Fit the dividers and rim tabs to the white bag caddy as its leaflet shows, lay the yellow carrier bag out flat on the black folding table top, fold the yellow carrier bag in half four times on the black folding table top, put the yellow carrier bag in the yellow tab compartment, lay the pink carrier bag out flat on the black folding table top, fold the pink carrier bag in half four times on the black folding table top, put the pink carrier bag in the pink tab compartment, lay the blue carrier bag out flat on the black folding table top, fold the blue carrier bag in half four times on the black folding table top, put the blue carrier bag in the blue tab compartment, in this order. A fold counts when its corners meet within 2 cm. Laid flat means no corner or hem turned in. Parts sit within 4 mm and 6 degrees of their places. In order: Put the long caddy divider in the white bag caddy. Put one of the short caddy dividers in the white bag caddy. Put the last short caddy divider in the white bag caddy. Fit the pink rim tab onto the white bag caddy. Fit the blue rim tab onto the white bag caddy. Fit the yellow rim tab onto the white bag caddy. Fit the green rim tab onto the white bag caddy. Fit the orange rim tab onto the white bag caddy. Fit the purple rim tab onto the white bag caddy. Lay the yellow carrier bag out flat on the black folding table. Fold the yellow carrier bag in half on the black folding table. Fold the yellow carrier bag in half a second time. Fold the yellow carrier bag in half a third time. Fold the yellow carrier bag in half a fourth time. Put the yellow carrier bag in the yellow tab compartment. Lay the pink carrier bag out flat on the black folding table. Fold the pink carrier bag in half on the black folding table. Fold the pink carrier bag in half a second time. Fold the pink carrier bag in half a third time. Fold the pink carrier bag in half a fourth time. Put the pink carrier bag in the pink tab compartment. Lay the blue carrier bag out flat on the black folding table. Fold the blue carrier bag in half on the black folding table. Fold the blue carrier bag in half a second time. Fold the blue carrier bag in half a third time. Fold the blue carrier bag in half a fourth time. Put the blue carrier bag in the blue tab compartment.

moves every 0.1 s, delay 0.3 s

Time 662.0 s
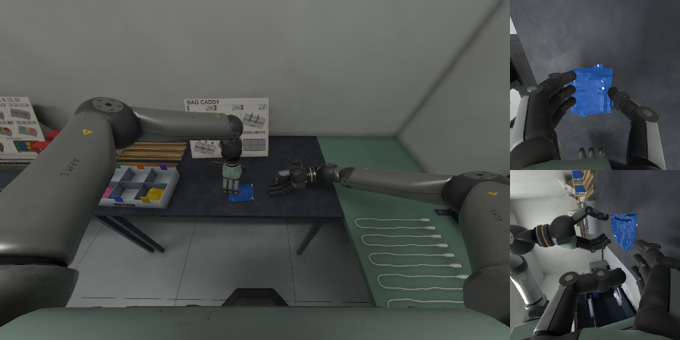C548 R513637361402520499520598500021t500527611i523566647m500566647r477565647e614573301 L474653365495600501513500599049t500529646i523464646m500463647r477462647e427547321 E500549

L510498499505515496500i500505500m500510500r500510500
L508498500505515496500i500505500m500505500r500505500
L507498500505515496500i500501500m500501500r500501500
L508499500505515496500t500496500i500502500m500501500r500501500
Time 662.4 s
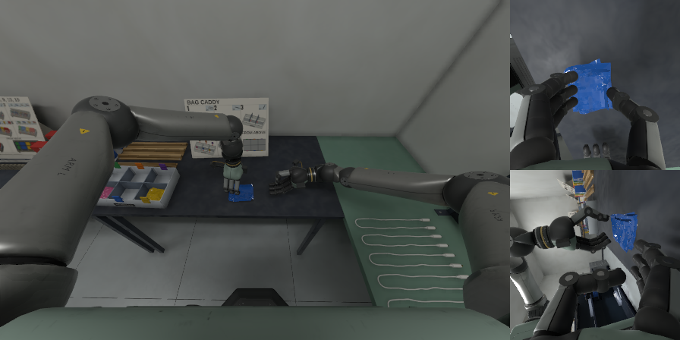C548 R513637361402520499520598500021t500527611i523566647m500566647r477565647e614573301 L477652365498600504523496597043t500527645i523468646m500467647r477467646e426546321 E500549

L507499500505515497500t500501500m500502500r500502500
L506499500504515497500t500499500m500501500r500501500
L506500501503514497500t500502500i500502500m500502500r500502500
L506502501502513497500t500501500
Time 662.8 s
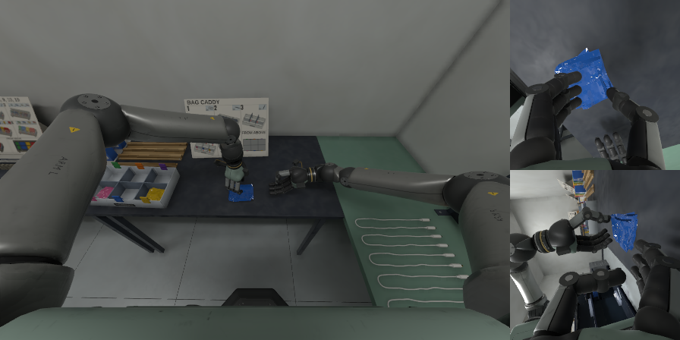C548 R513637361402520499520598500021t500527611i523566647m500566647r477565647e614573301 L481652366505599511544488589037t500527645i523472646m500472647r477472646e423545321 E500549

L505506500502511498500
L503509500501508499500
L502509500500505500500
L500509499
